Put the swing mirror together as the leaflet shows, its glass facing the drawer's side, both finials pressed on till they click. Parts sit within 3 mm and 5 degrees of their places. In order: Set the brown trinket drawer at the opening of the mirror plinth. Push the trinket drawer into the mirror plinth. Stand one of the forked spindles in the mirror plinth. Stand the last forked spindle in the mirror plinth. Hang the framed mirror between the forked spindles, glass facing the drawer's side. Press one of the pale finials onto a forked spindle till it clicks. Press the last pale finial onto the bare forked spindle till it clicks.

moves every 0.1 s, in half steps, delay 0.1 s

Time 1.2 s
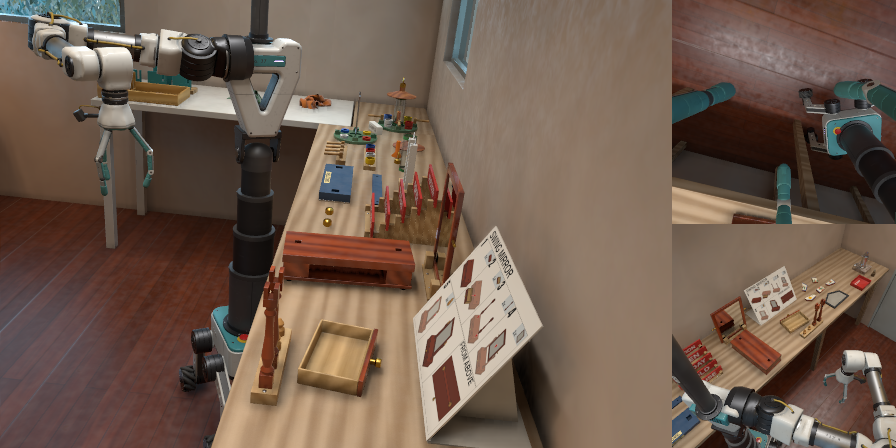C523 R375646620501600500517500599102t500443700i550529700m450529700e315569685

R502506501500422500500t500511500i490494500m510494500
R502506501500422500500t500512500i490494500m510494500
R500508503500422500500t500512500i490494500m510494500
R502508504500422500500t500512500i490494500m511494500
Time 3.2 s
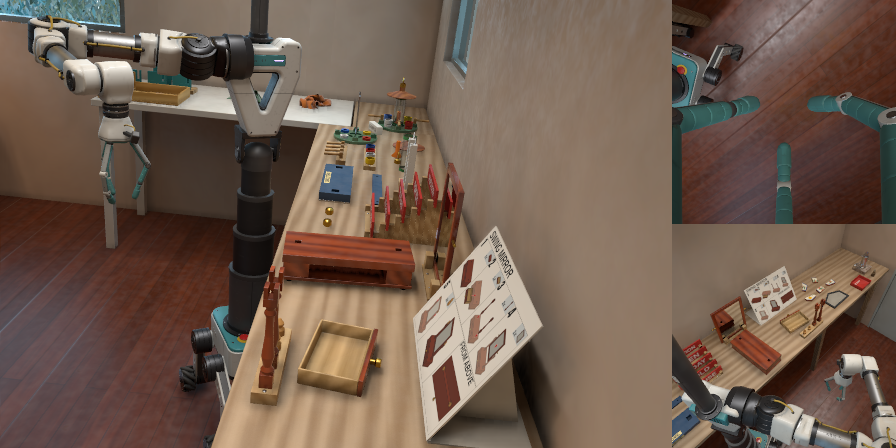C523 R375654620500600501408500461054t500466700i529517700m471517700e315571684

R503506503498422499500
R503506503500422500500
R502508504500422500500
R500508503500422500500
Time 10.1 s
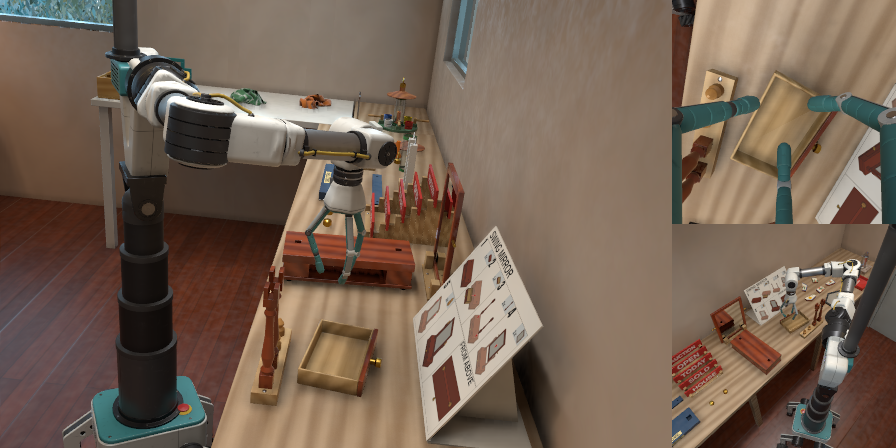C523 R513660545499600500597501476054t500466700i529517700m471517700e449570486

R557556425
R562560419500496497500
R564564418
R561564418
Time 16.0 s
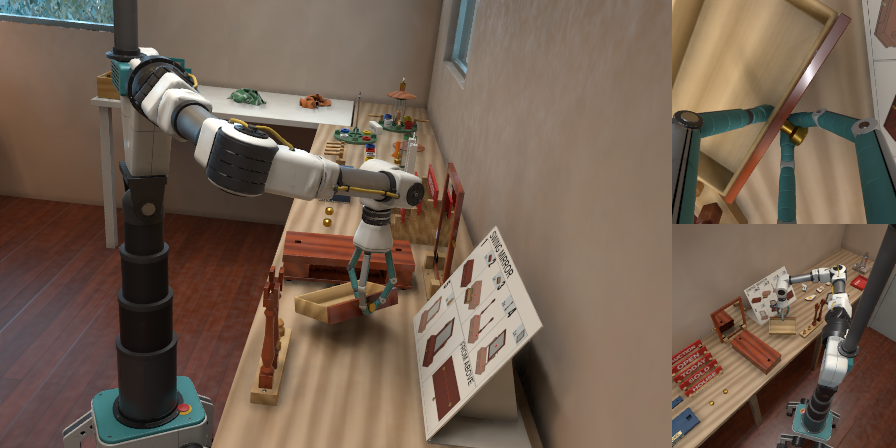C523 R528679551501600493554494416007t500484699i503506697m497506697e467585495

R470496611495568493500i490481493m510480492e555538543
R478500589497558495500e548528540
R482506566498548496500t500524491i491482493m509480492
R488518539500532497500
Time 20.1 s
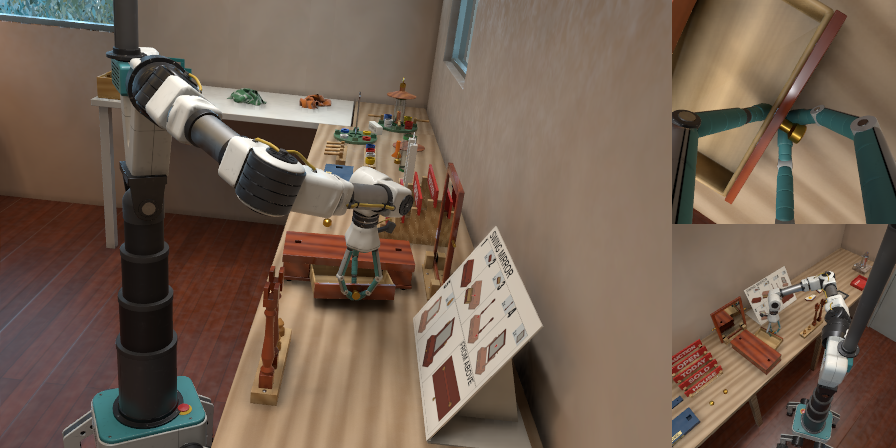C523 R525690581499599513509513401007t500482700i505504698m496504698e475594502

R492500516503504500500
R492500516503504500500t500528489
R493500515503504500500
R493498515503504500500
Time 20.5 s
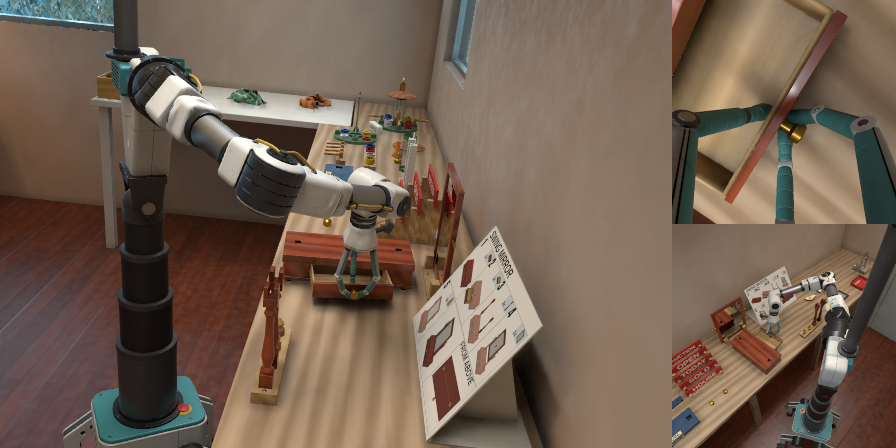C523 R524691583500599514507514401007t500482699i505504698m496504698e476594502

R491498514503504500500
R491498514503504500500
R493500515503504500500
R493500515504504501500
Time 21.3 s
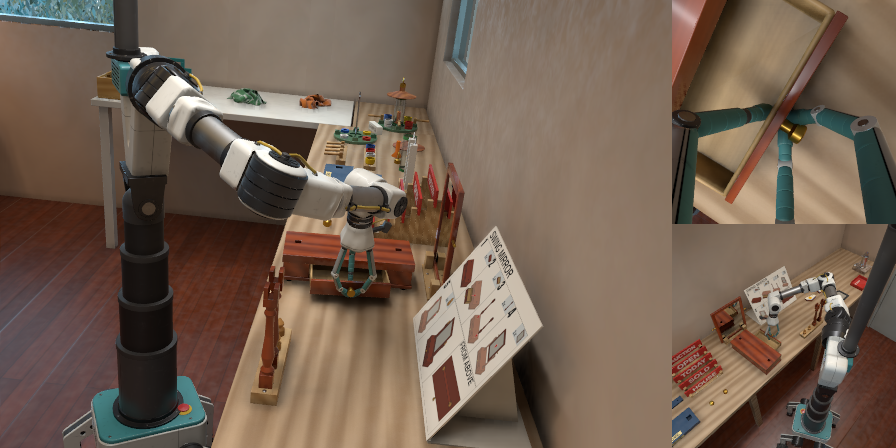C523 R523692587500599517503517402007t500482699i505504698m496504698e476595503

R491498514503504500500
R493498512
R494498510503502500500
hold
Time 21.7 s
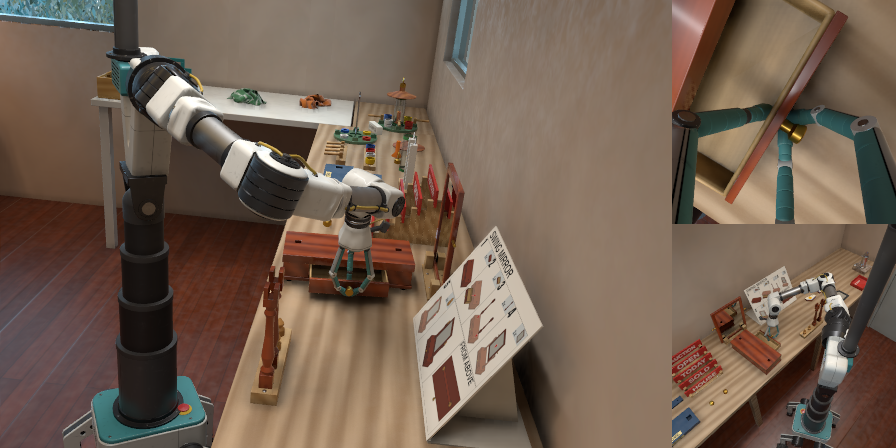C523 R522692589501598518501518402007t500482699i505504698m496504698e477596504

hold
hold
hold
R497496500500500500500t500514495i496492497m504492497
Rt500501500i500500501m501500500
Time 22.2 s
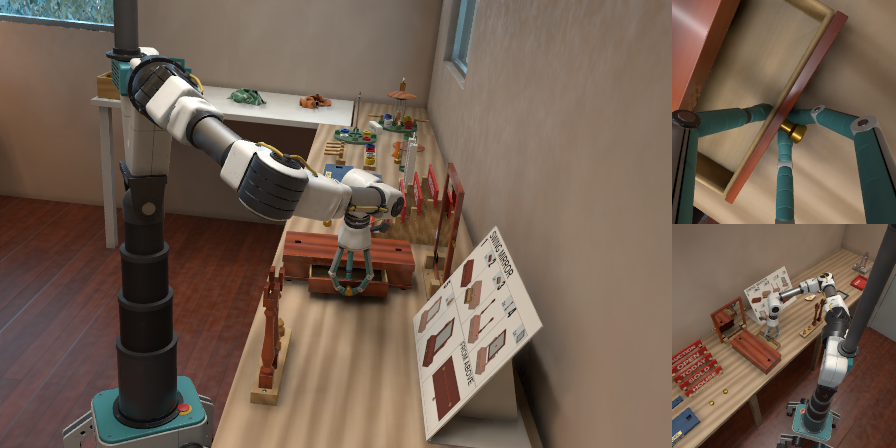C523 R522693590501598519500519402007t500482699i505504698m496504698e477596504

Rt500499500i501500500m499500500
Rt500498500i502501500m498501500
Rt500498500m498501500
Rt500497500i502501500m497501500
Rt500492500i514506501m486506501
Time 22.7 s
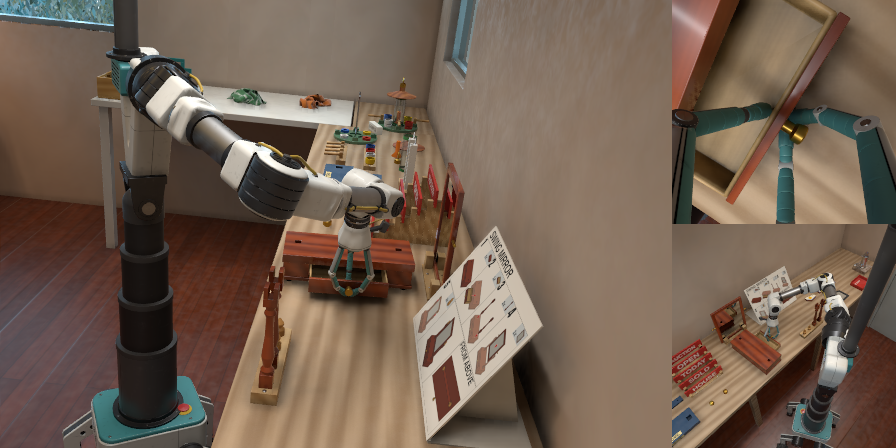C523 R522693590501598519500519402013t500479700i507506698m494506698e477596504

Rt500491500i519509501m480509501
Rt500495500i519509500m480509500
Rt500501500i507503500m493503500
Ri499499500m501499500
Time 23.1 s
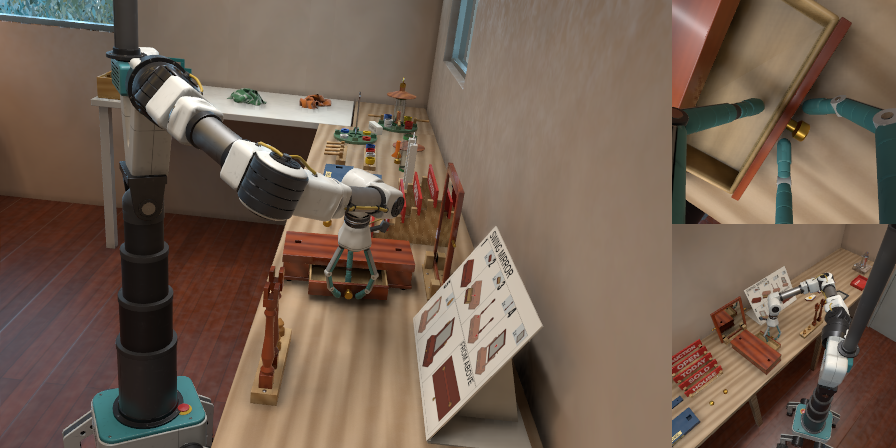C523 R522692590501598519500519402047t500472700i527515699m473515699e477596504

hold
hold
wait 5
R497500500
hold
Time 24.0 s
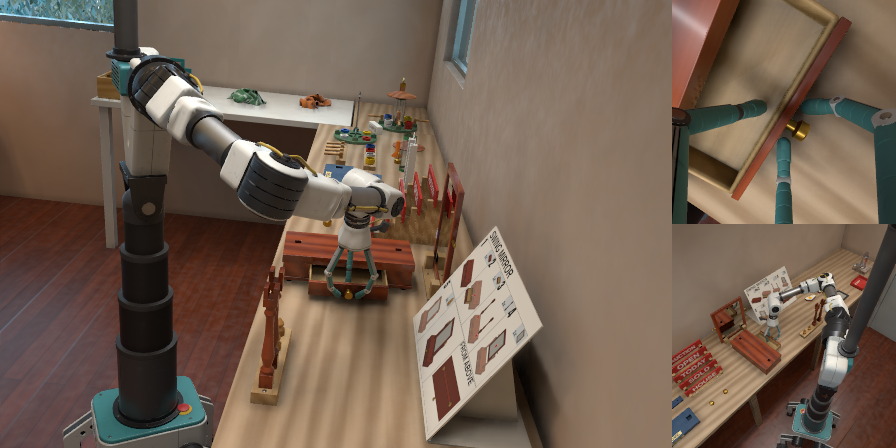C523 R522692590501598519500519402040t500474700i523513699m477513699e477596504

hold
hold
hold
R497478503489500501500
R496458505479500501500
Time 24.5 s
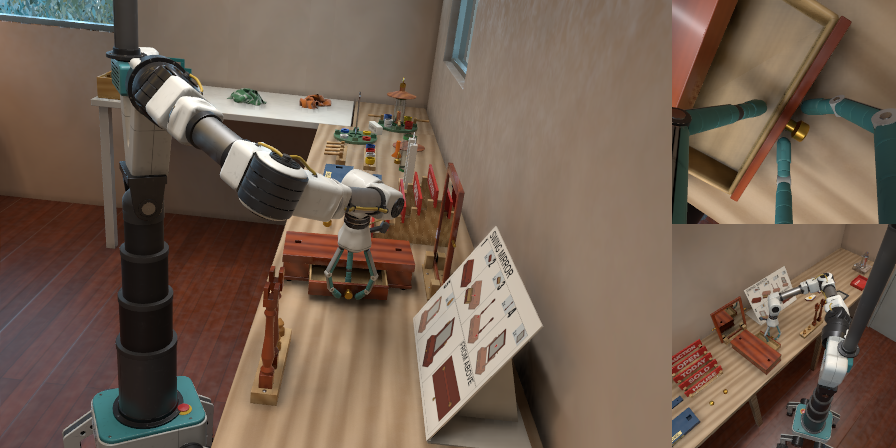C523 R522692589500598518500518402040t500474700i523513699m477513699e477596504

R496444505470504501500
R497442500469512500500
R494454492473528501500
R490470484479546501500
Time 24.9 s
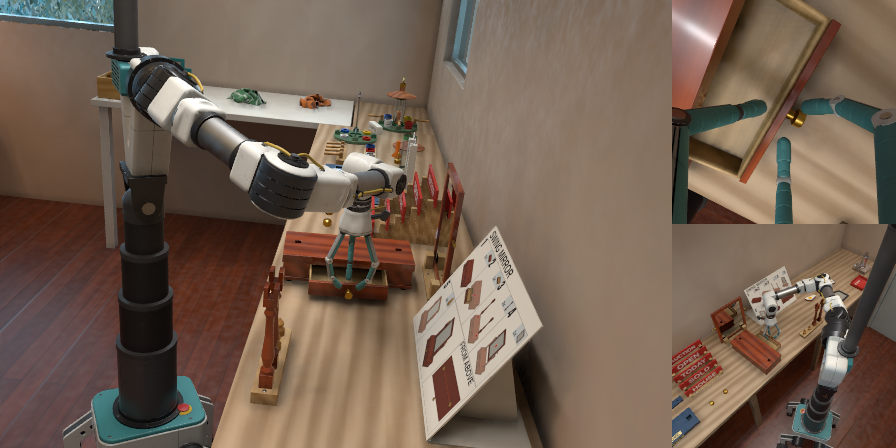C523 R522684589500600503495503400040t500474700i523513699m477513699e482597508

R485486477484562500500
R483494473488570498500
R485498472490574497500
R483498470491576495500
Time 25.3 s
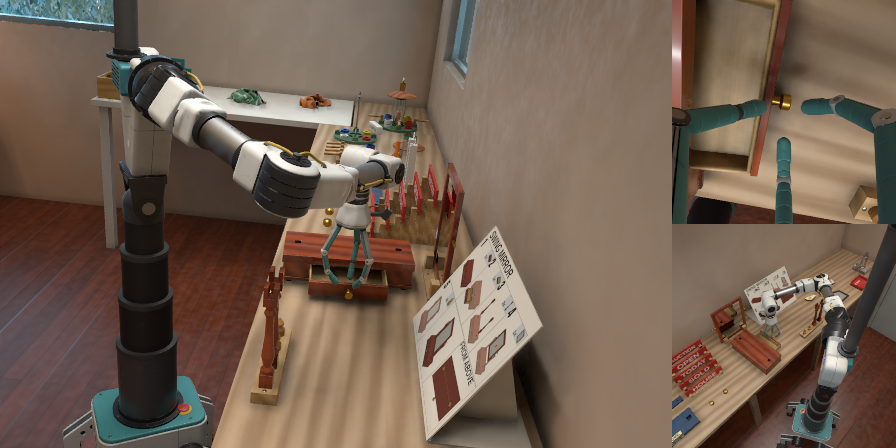C523 R520683584500600495461496408040t500474700i523513699m477513699e482597508

R482498472491578495500
R482500472491576495500
R485502474492568494500
R488508480494556495500
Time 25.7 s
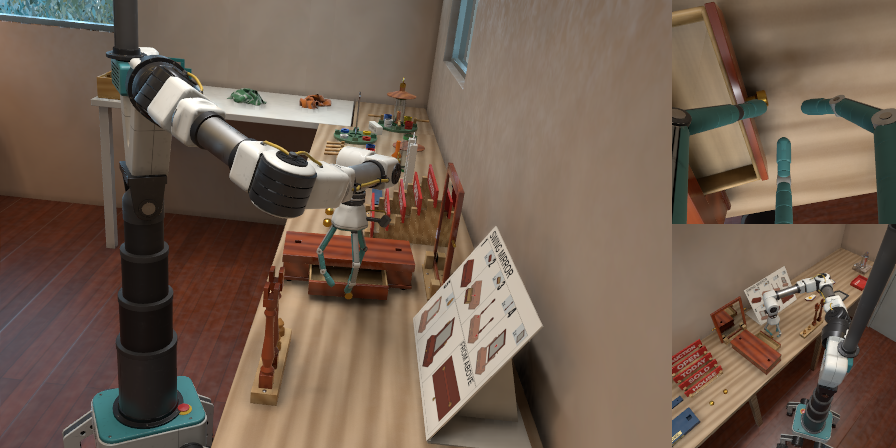C523 R517683579500600491427494432040t500474700i523513699m477513699e480596507

R490522487495540496500
R492536494497526497500
R495538506
R496532520503506500500e508508509
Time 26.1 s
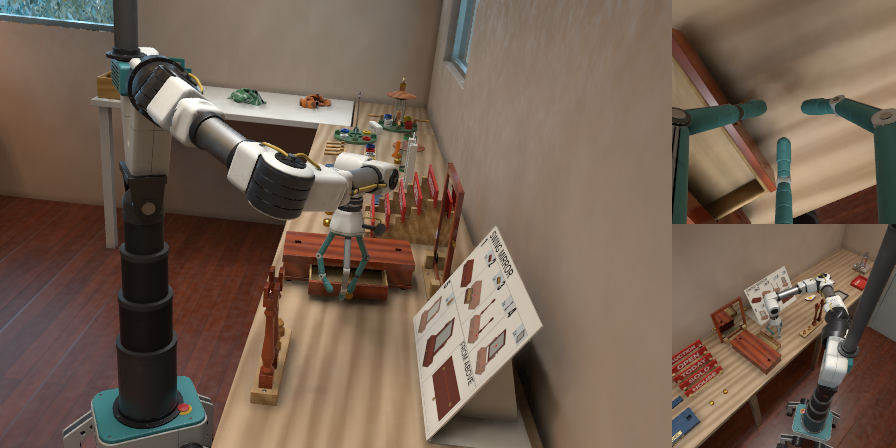C523 R517688577500599489416494447040t500474700i523513699m477513699e480597507

R495518537506502499500
R496506551508500499500
R495500566511500499500
R493498575513498500500t500494501
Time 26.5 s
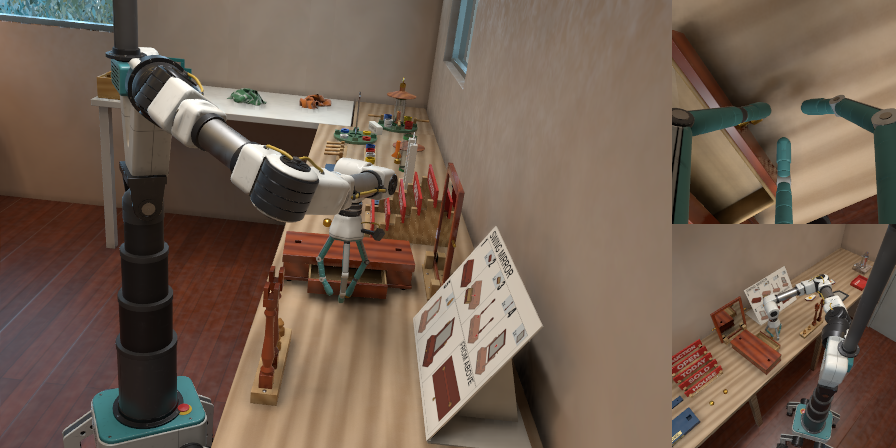C523 R517690582500600492414496448036t500480698i523513699m477513699e482599509

R492498582513496500500t500492502
R492500579512496502500t500490503
R493500567509496502500t500491503
R497496544t500496501
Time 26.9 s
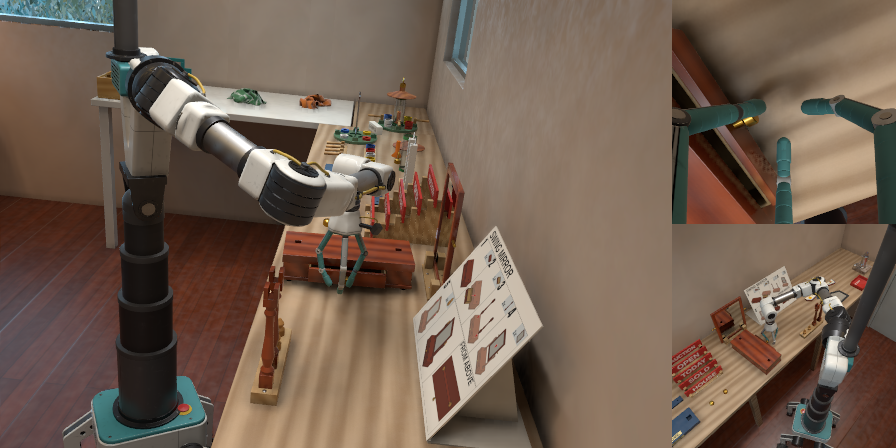C523 R516690594500600498415499447041t500471700i523513699m477513699e486602514

R497496531t500498500
R496496523
R497498516t500501499
Rt500501500
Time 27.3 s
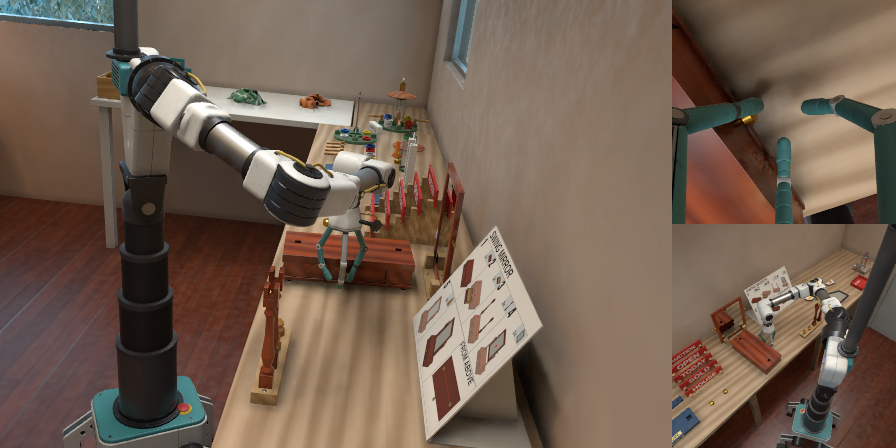C523 R516690598500600499415499447041t500471700i523513699m477513699e487604516

Rt500501500
hold
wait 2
Rt500500499
R495494503t500496500i503502501m497502501
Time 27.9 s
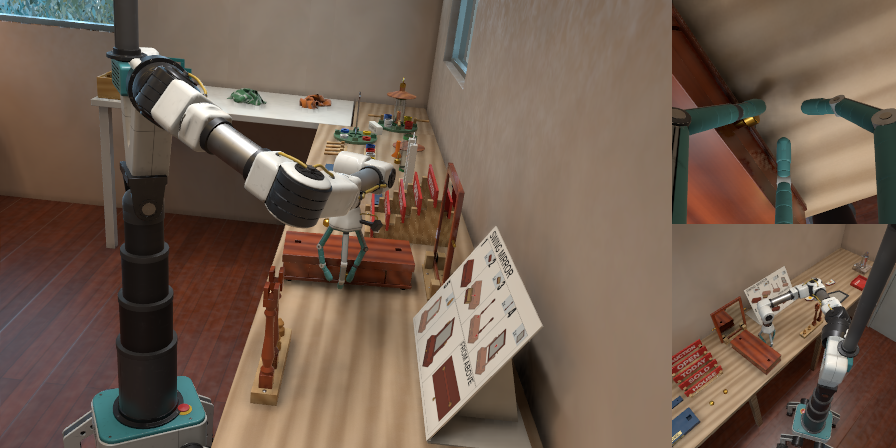C523 R517690598500600499415499448040t500473700i523513699m477513699e487604517

R495482493t500494500i504503501m496503501
R494466485m496502500
R495442481t500495500i502501500
R495430481500500500500t500499500
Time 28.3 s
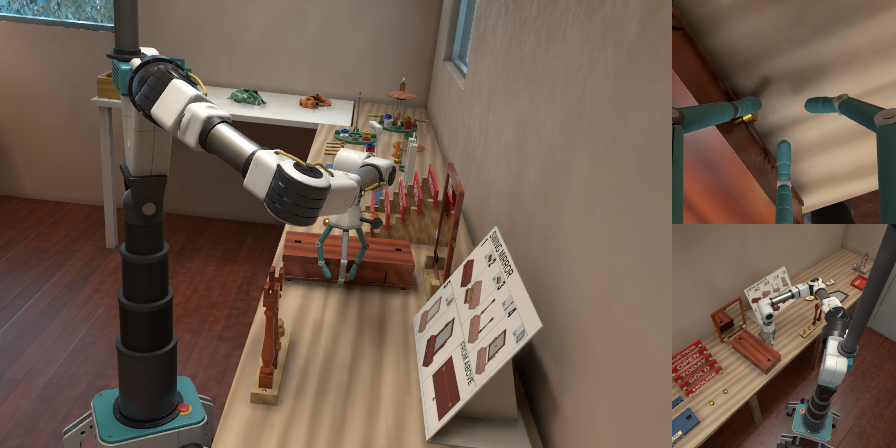C523 R516686597500600499415500447050t500467700i527516700m473515699e486602515

R496432483500504500500t500501500
R494440479500506500500t500502500
R484444460500512500500
R474442437500518500500
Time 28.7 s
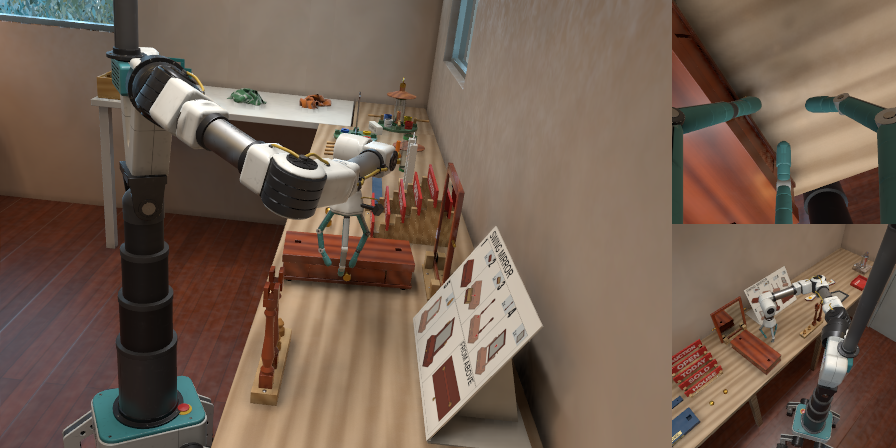C523 R516676593500600500414500450050t500468700i527516700m473515699e484597511

R462436414500524500500
R455430398500526500500
R452424389500528500500
R451420387500530500500
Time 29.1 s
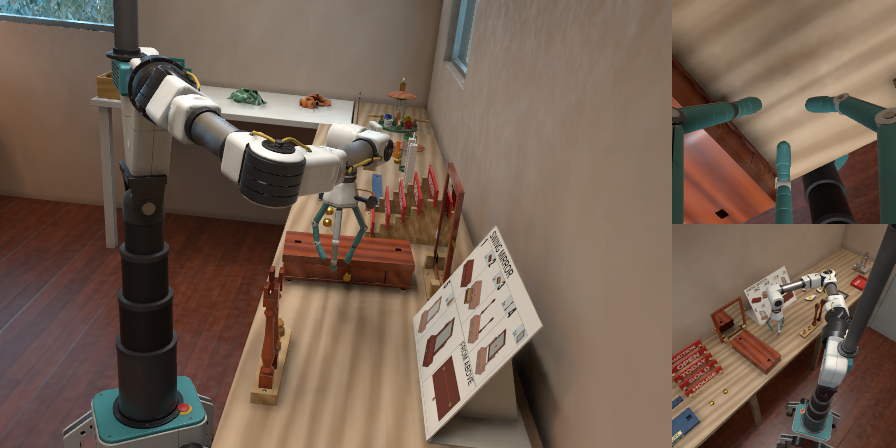C523 R510666578500600500408500462050t500468700i527516700m473515699e472587498

R450420385499530502500
R450418385499532502500
R450418388499534502500e363416443
R450418388500538500500e354420454
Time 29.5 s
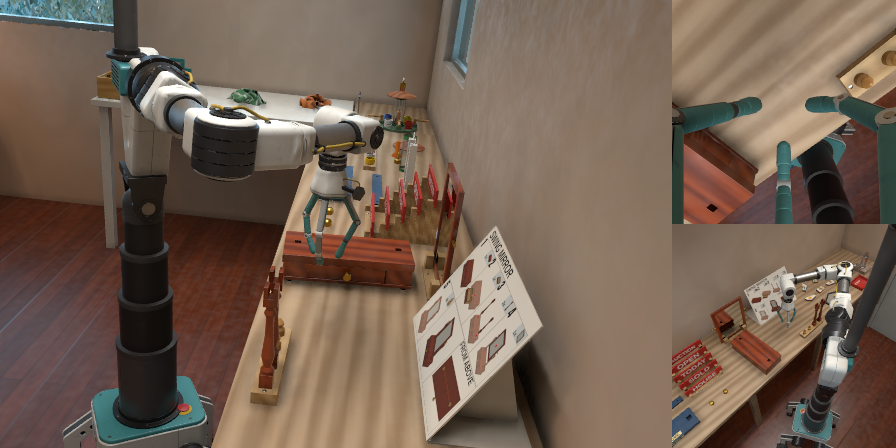C523 R503654560500600500402500478050t500468700i527516700m473515699e452572487

R450418388502540501500
R449420387502544501500
R447422386499548502500
R447428383499554502500
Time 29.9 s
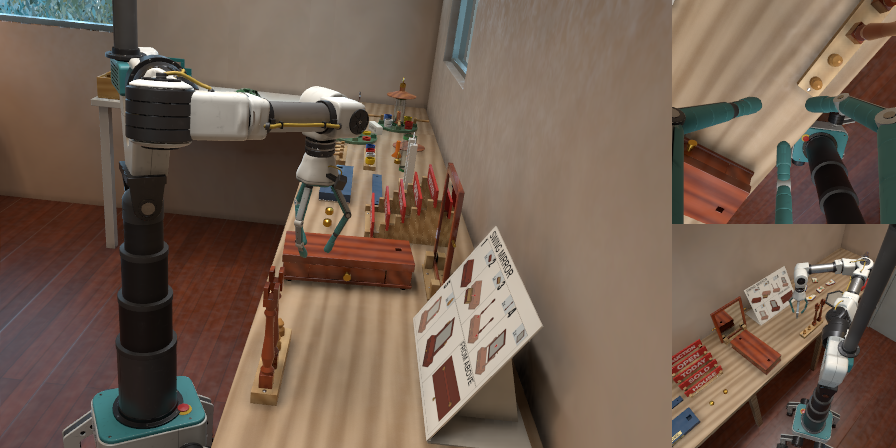C523 R495641542500600500400500501050t500468700i527516700m473515699e429561483

R447438380499558502500e357456503
R445450376500560500500e362464513
R447470380500560500500e375474516
R450488388500556500500e394482518
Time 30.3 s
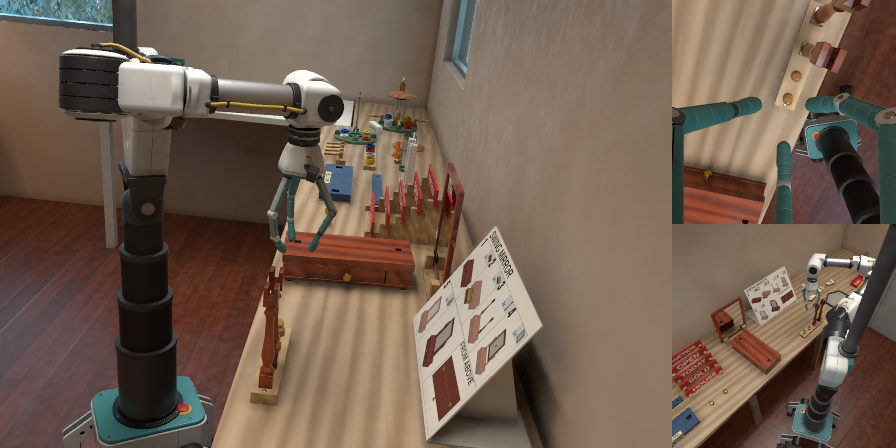C523 R487633522500600500406500533050t500468700i527516700m473515699e406554484

R461506413500546500500
R473520441499534502500
R486538467497520500500
R495556488
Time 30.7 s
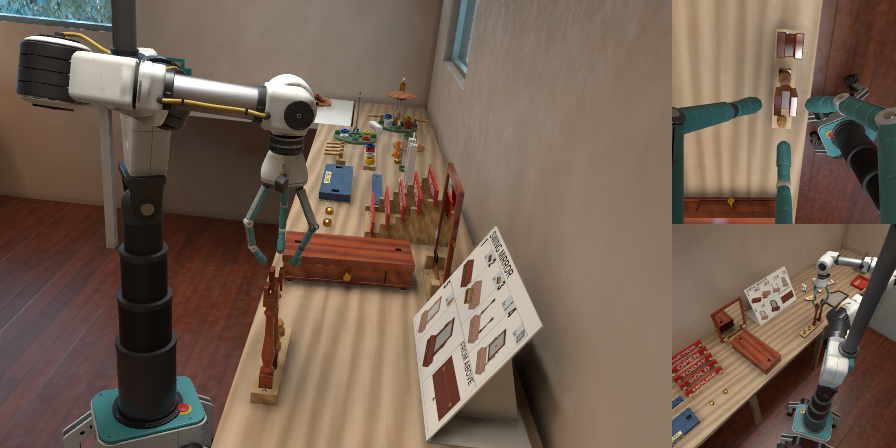C523 R481636510500600501415500552050t500468700i527516700m473515699e396552486

R497572497
R500578503e516520490
R500574503500500500500e519522490
R500564503e518520491
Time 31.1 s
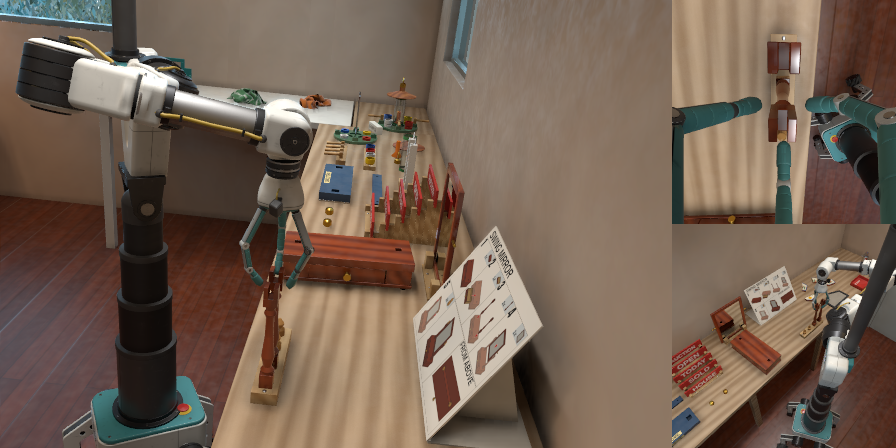C523 R481647509500600500416500554050t500468700i527516700m473515699e398554485

R500542503
hold
hold
hold
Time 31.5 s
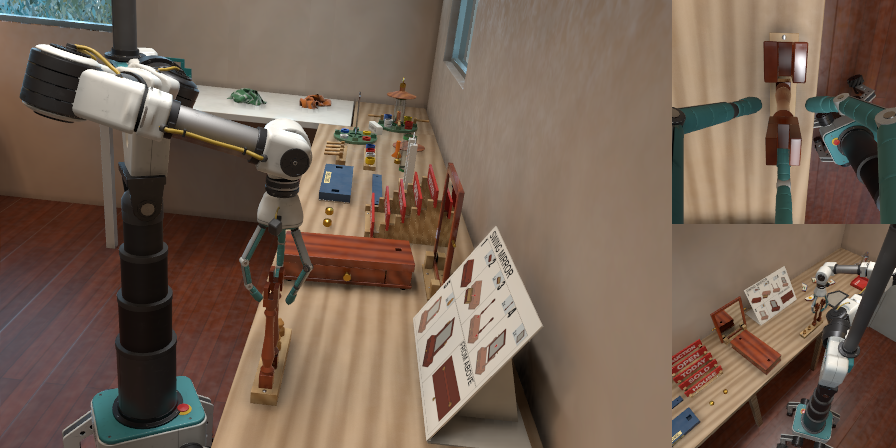C523 R481653509500600500416500554050t500468700i527516700m473515699e399556484

hold
hold
hold
R500498503
R502498504
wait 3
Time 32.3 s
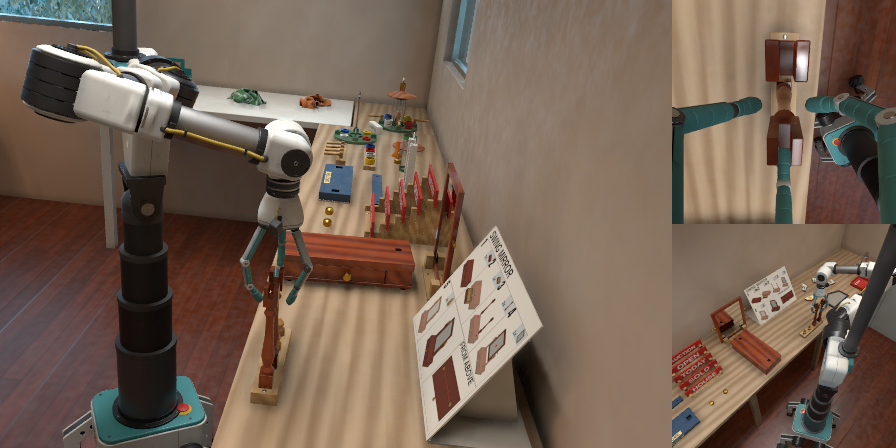C523 R482653510500600500416500554050t500468700i527516700m473515699e399556484

R500500503t500501500i499499500
R500510503t500506500i494497500m505497500
R500526503t500512500i489494500m510495500
R497544503t500512500i489494500m510494500
R497554503t500505500i495497500m504498500
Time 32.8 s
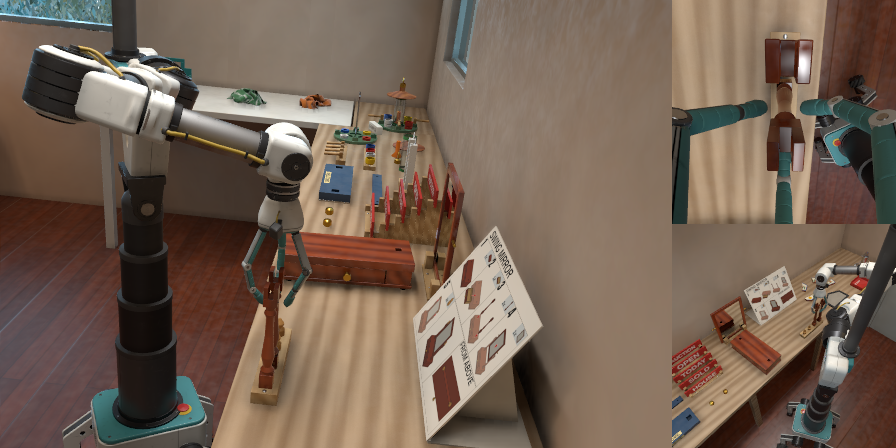C523 R482656510500600500416500554029t500479700i518510700m481511699e400556484

R499550504t500504500i497498500m504498500
R500540503t500504499i495497498m504498499e514516493
R500524503t500511497i487492495m513493496
Rt500501500i499500500m501500500
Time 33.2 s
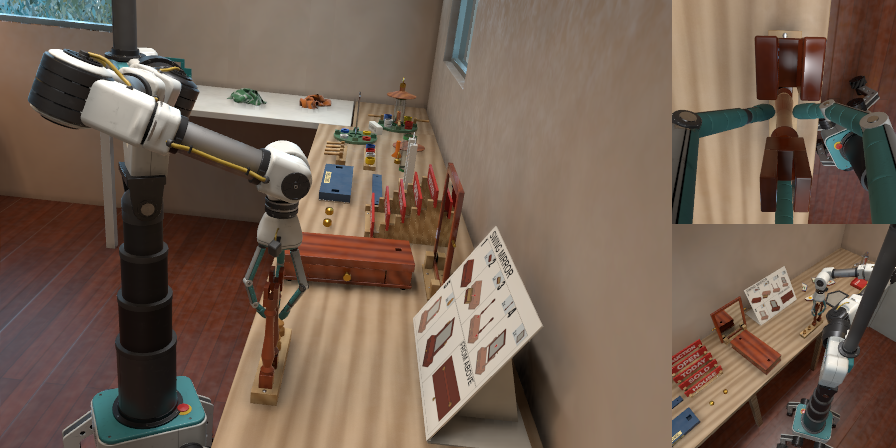C523 R481664510500600500416500554015t500486698i511506698m487507698e403558483

Rt500497501i504502501m498501501
Ri506503502m496502502
Ri503502501m498501501
hold
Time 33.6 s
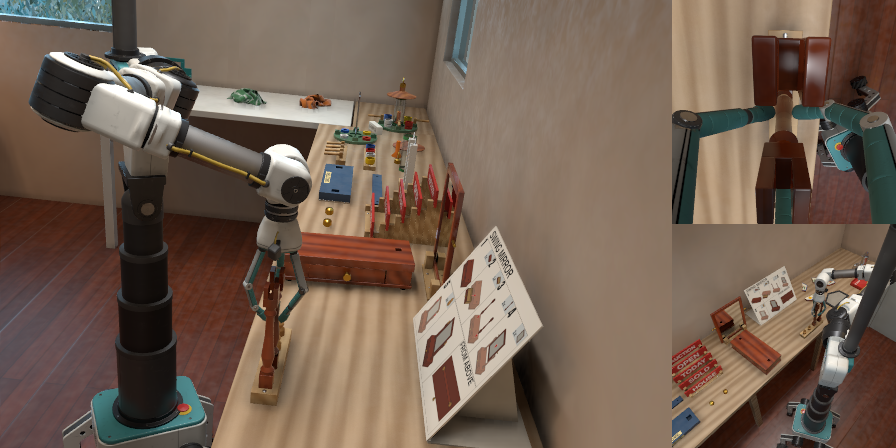C523 R482664510500600500416500554021t500483699i515508699m485509699e403558483

hold
Rt500505500i496497500m504497500
hold
Rt500505500i495497500m504497500
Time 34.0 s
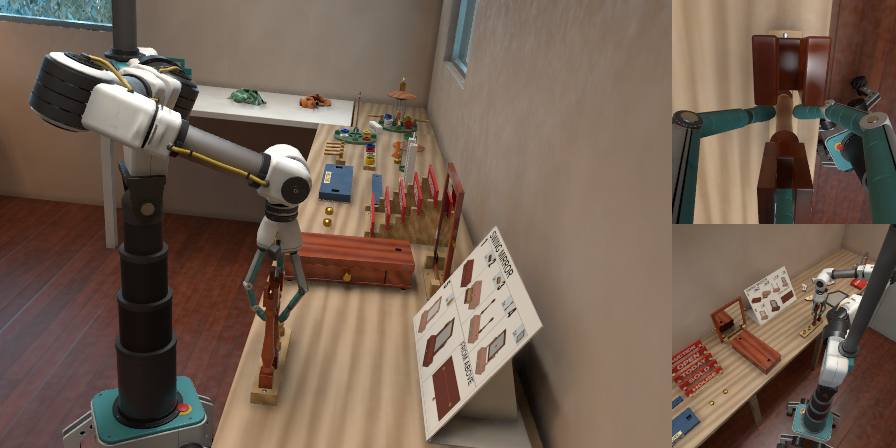C523 R482664510500600500416500554015t500487699i512507700m487507700e403558483

Rt500505500i495497500m505498500
Rt500504499i494497498m506497498
Rt500512495i484491493m516491493
Rt500519491i474485487m525485487
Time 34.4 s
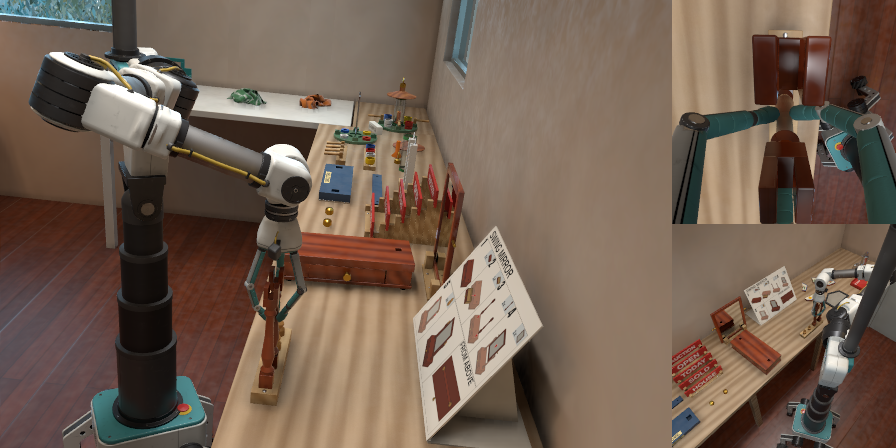C523 R482664510500600500416500554011t500489699i511506700m489506700e403558483

Rt500521491i472484486m527484486
hold
Rt500519492
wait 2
R499482502
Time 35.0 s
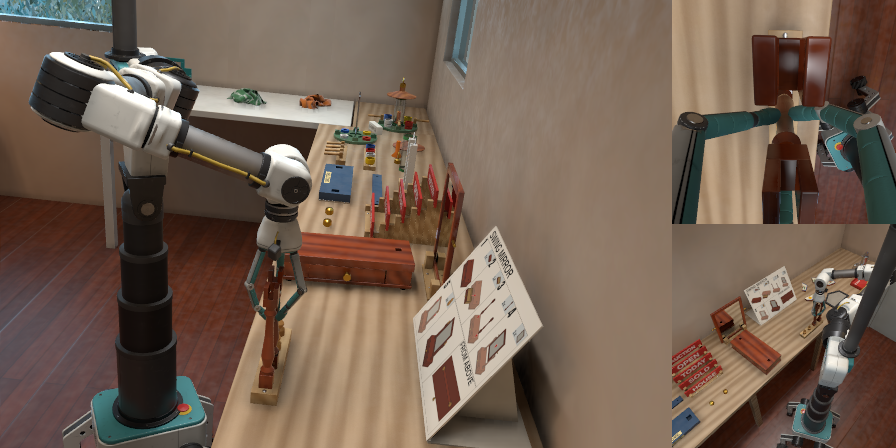C523 R482664510500600500416500554009t500490698i510506699m490506699e403558483

R500464503
R500442503500498500500
R501424508500494500500
R505408525500484500500e489490504
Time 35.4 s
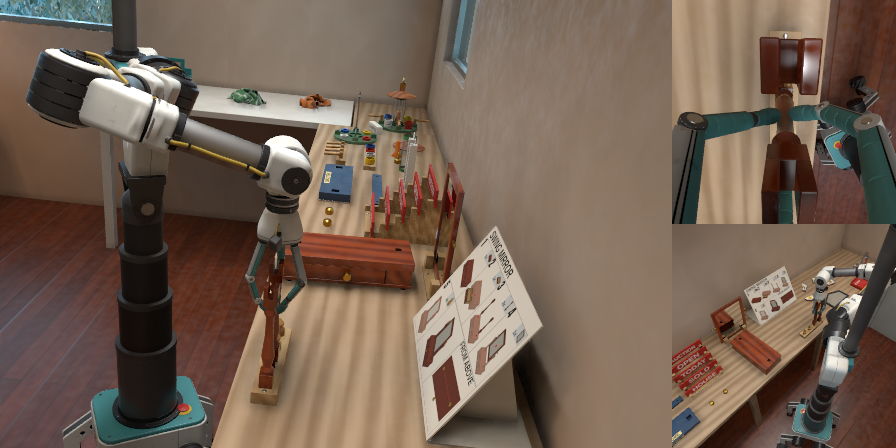C523 R482657510500600500415500553009t500490698i510506699m490506699e401556484

R511400546500472500500e507496501
R520408579500460500500
R525422607500452500500
R529444628500446500500t500518493i472485485m528485486
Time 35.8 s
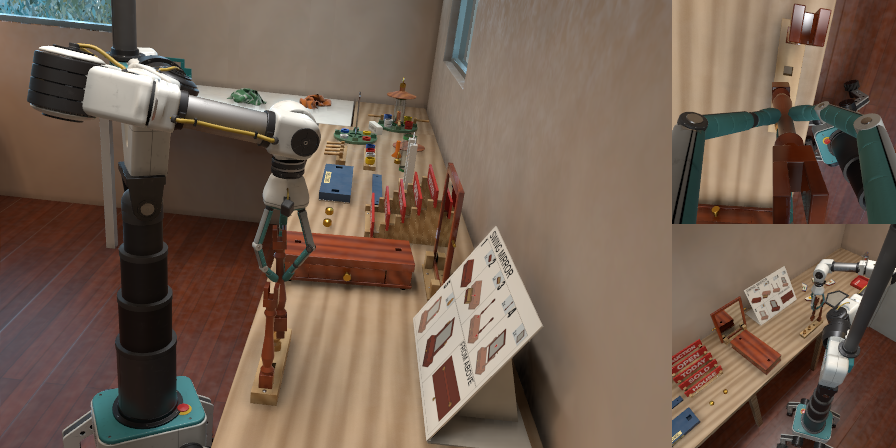C523 R484643519500600500407500536009t500490698i510506699m490506699e404556484

R528464641500444500500
R525480648500444500500e629536493
R521490650500446500500e642548499
R517498652500448500500
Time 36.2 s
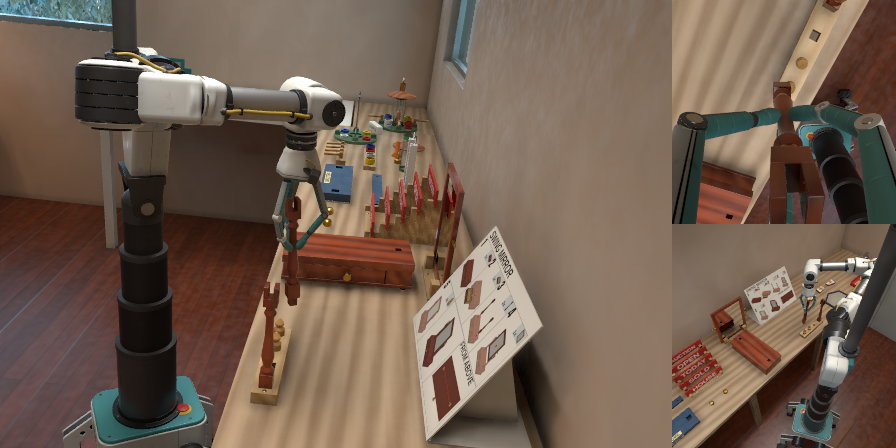C523 R489639542500600499400500507009t500490698i510506699m490506699e423560482

R514502652500448500500
R510504654502448501500
R507504654503448500500
R504504654503448500500i471486486
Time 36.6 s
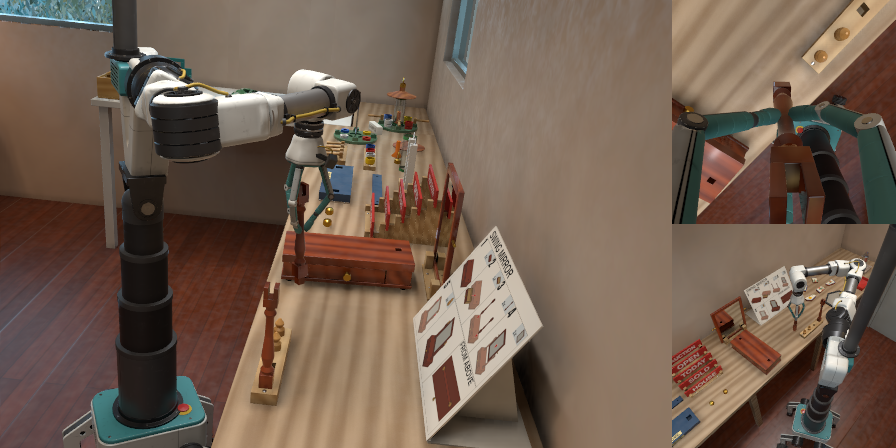C523 R491639565500600500402500478009t500490698i510506699m490506699e451571487

R501502655501450498500
R496500655500450500500
R493498655500450500500e654582631
R490496656500450500500e638564641
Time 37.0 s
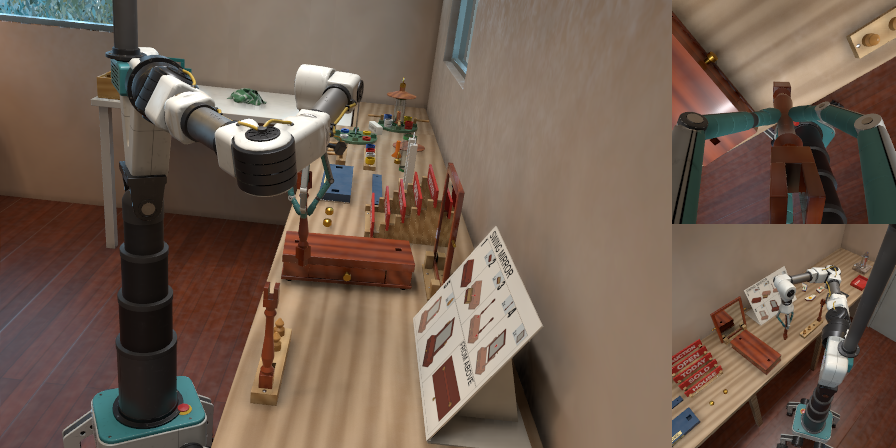C523 R491640589500600500412500452009t500490698i510506699m489506699e480587505

R488492654501448498500e620532644
R484488653501448498500e605498642
R484486651501448498500e589468637
R483486639500448500500t500517494i472486486m528486486e573458631
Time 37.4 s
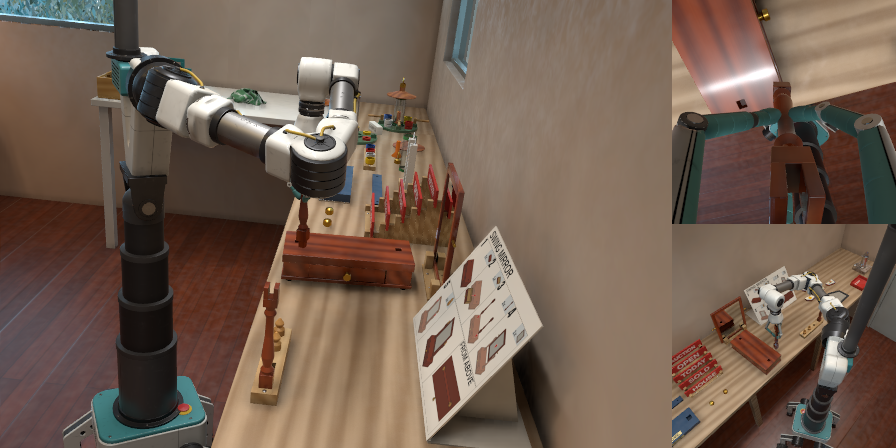C523 R490639614500600500429500430009t500490698i510506699m489506699e499590530

R484490619500450500500e553454612
R486502585501460498500e531470575
R490516549501470498500e513488537
R495528522
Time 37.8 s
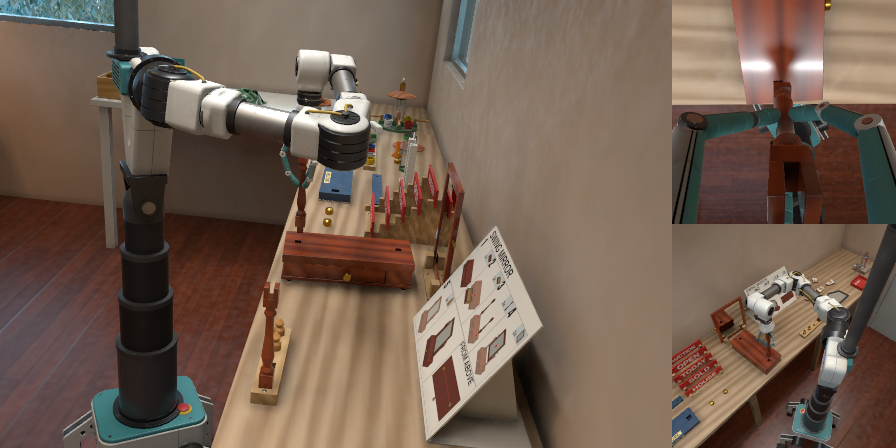C523 R488639630500600499447500415009t500490698i510506699m490506699e507584545

R496534507
R497528503
hold
hold
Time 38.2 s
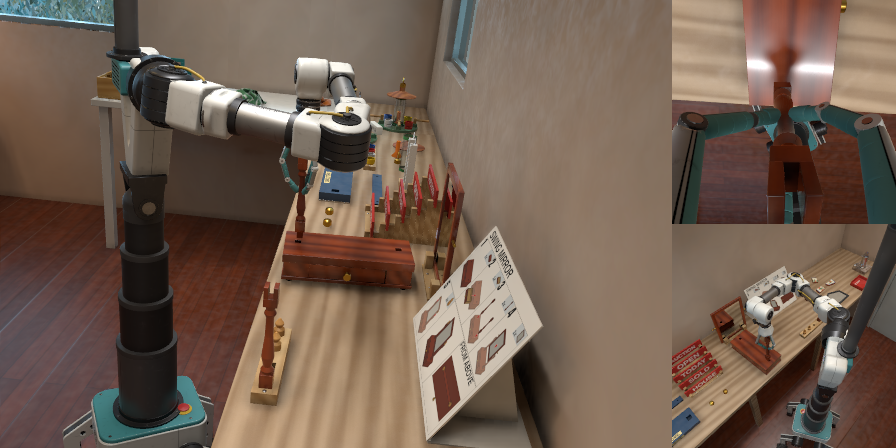C523 R488644630500600500450500413009t500490698i510506699m490506699e507586546

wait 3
Ri471486486m529486486
R494498501
hold
hold
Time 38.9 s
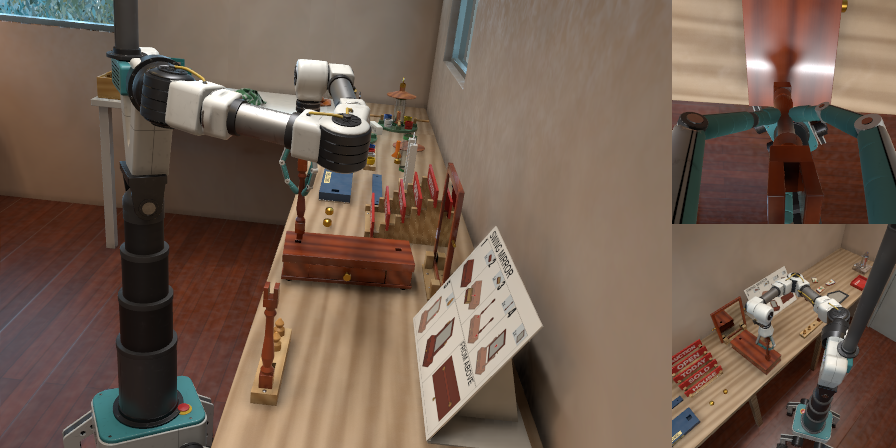C523 R488644630500600500450500413009t500490698i510506699m490506699e506586545

R494496501
hold
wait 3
R495498496500496500500
R494498492500494500500
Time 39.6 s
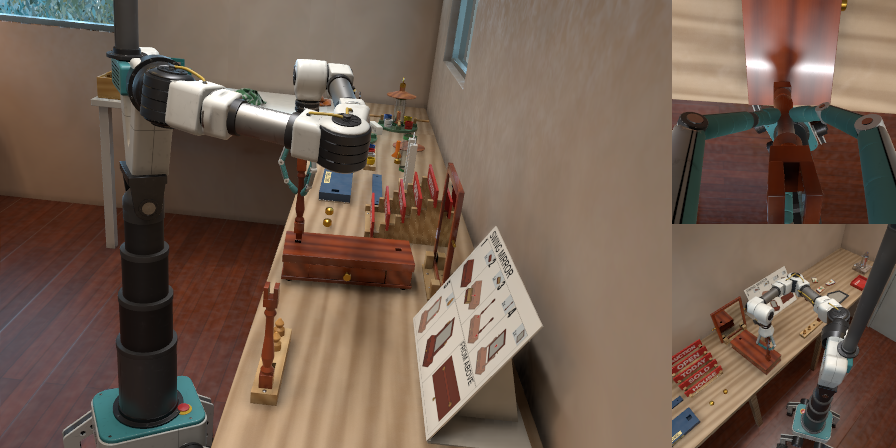C523 R488644630500600500451500413009t500490698i510506699m490506699e506586545

hold
hold
R496502499
R497504500
